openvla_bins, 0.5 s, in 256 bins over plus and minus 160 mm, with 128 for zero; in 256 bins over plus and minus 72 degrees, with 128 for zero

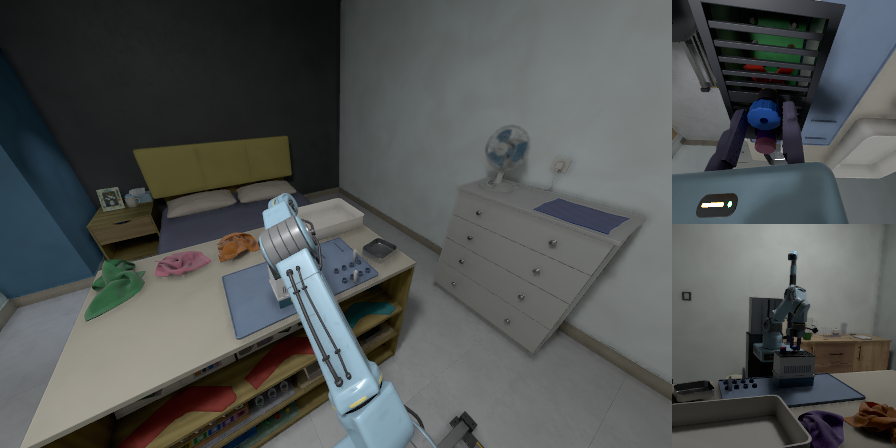R -177 112 870, 0 87 50, -74 -34 58, 41. Base. Camera 728, 0 -86 -50

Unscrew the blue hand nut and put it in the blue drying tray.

142 126 132 129 216 179 145 128 128 128
